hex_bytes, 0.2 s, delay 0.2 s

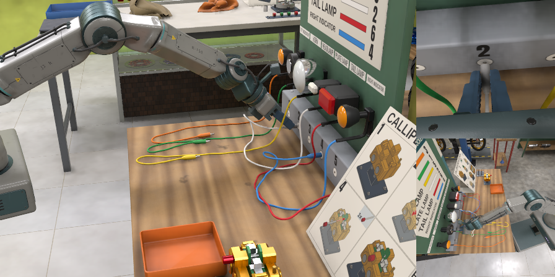R 202 591 1320, 70 70 10, 16 -2 -99, 11. Camera 639, -1 43 90, 100 3 0

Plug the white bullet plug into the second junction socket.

81A806819800800800FFF
